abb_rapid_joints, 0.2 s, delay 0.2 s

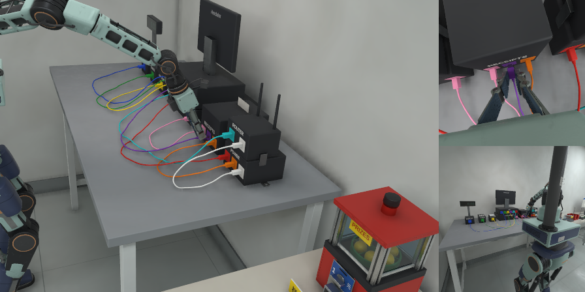R joints 53 68 42 67 -37 35 -15, 691 -325 908, 44 1 -90, 2 -100 0, 17. Torso joints 419. Base. Camera 163 -1550 1547, 40 80 -46, 91 -41 8
MoveAbsJ [52.6,67.7,41.7,66.6,-37.0,35.4,-14.7], vmax, fine, tool0;
g_MoveTo 16.9;
Set_torso [419.2];
Set_base [0.0,0.0,0.0];

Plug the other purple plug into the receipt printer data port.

MoveAbsJ [51.5,68.9,41.8,64.2,-36.8,35.8,-15.2], vmax, fine, tool0;
g_MoveTo 0.0;
